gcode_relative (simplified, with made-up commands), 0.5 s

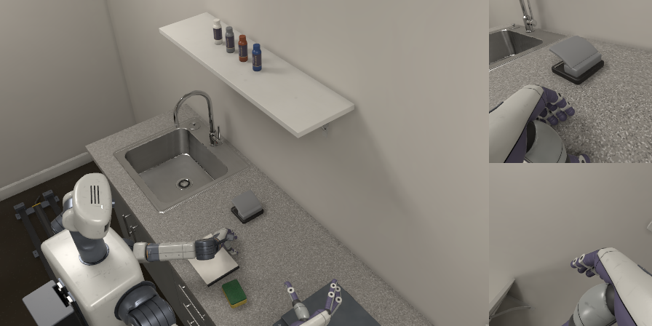R 404 -467 541, 65 75 11, 75 -66 -2, 96, tips 15 -12 123, 21 106 124, 4 106 125, -13 107 122, -28 104 102. L 594 91 21, 48 -23 -85, -58 -81 -10, 57, tips 15 -11 125, 21 -83 125, 4 -83 125, -12 -84 122, -27 -86 109. Base. Camera -139 -885 1572, 47 57 -67, 74 -67 -4

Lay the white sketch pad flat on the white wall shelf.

T2 G91 G1 X-25.1 Y3.3 Z-0.4 A0.0 B0.0 C0.0 S57.2
